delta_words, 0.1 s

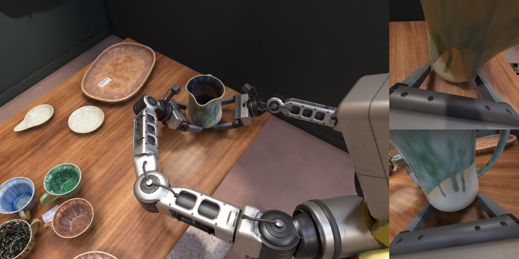R 91 803 670, -90 42 9, 11 0 99, 106. L -6 799 652, 67 66 33, 44 0 -90, 106. Camera 1591, 1 80 60, 100 -1 0

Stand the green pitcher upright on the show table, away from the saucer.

R left 9 down 8 near 7 ccw 1 tipleft 1 close 5 L right 16 down 11 away 1 cw 3 tipright 1 close 5
